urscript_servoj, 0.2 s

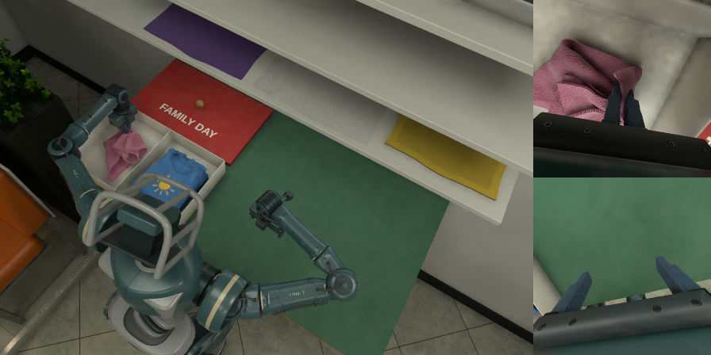R joints 105 53 -84 130 -77 95 -98, 343 -173 179, 9 3 -100, -8 -100 -3, 101. L joints 77 72 -79 68 86 -93 -94, 437 562 44, -10 0 -99, 99 2 -10, 7. Torso joints 313. Base. Camera -132 -388 1420, 44 22 -87, 53 -85 5
servoj([1.8239, 0.9262, -1.4692, 2.2654, -1.3431, 1.6587, -1.7031]) # right
rq_move(22) # right
servoj([1.3391, 1.2608, -1.3720, 1.1891, 1.5037, -1.6257, -1.6324]) # left
rq_move(239) # left
set_torso([0.313])
set_base([0.000, 0.000, 0.0000])

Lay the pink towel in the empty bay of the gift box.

servoj([1.3413, 1.2539, -1.3737, 1.1810, 1.5003, -1.6342, -1.6337]) # left
rq_move(191) # left
